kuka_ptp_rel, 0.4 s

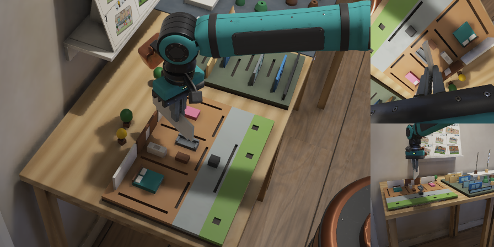R joints 2 10 93 1 78 45, 749 -19 910, -2 2 -100, 73 68 0, 5. Camera 702 810 1830, 2 -66 -75, -99 -9 5

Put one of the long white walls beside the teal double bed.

PTP_REL {A1 -7.63, A2 2.39, A3 -3.49, A4 0.22, A5 2.06, A6 -7.75}
GRIP(0.0)
